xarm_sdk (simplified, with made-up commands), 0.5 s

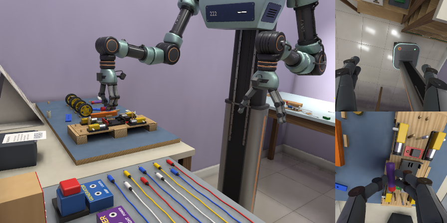R 539 -252 113, 4 5 -100, -5 100 5, 11, tips 0 -14 145, 12 14 147, -12 14 146. L 257 253 147, 0 0 -100, 0 -100 0, 126, tips 0 75 145, 12 -74 147, -12 -74 147. Base. Camera 1082 641 379, -68 -69 -27, -72 69 4
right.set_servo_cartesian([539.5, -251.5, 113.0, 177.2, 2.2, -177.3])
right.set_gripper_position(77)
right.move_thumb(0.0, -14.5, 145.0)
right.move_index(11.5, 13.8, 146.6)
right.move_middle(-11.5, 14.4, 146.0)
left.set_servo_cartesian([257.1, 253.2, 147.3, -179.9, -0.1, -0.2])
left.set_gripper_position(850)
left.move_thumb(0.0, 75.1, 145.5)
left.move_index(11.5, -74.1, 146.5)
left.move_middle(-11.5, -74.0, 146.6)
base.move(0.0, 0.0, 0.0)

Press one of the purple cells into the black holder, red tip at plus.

right.set_servo_cartesian([550.8, -186.6, 101.4, 169.8, 5.1, -190.8])
right.set_gripper_position(0)
right.move_thumb(0.0, -4.6, 140.9)
right.move_index(11.5, 3.6, 142.7)
right.move_middle(-11.5, 6.1, 143.1)
left.set_servo_cartesian([256.9, 254.2, 147.2, -179.9, -0.1, -0.2])
base.move(-0.1, -0.1, 0.0)
